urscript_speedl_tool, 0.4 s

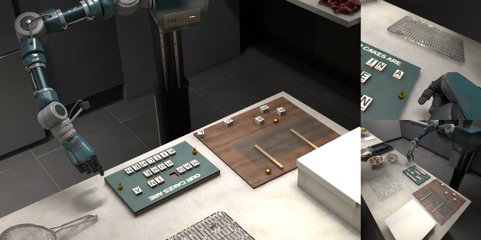R -352 1171 1447, 26 95 16, 54 -1 -84, 25, tips 15 19 124, 15 75 126, 6 44 74, -10 41 66, -22 39 60. Base. Camera 1268, -4 57 82, 100 7 0

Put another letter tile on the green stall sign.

speedl(in_tool([0.177, 0.005, 0.057, 0.01, -0.10, -0.02]), a=5)
rq_move(188)
set_thumb([0.000, 0.000, 0.000])
set_index([0.000, 0.000, 0.000])
set_middle([0.000, 0.000, 0.000])
set_ring([0.000, 0.000, 0.000])
set_little([0.000, 0.000, 0.000])
set_base([0.000, -0.001, 0.000])
